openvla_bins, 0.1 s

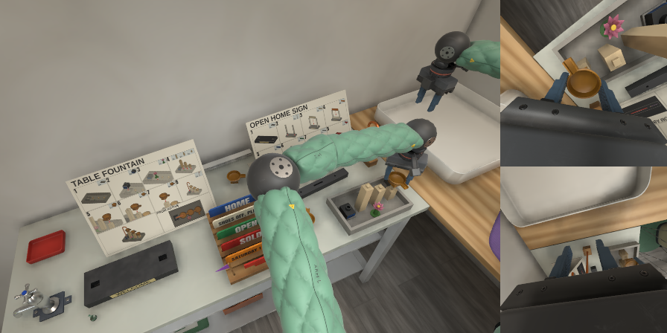R 625 -224 1013, 8 66 75, 37 68 -63, 45. L 509 41 983, 8 66 75, -91 -25 32, 56. Camera 924, -8 -66 -75

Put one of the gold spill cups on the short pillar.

128 128 128 128 128 128 105 128 129 130 128 128 128 106
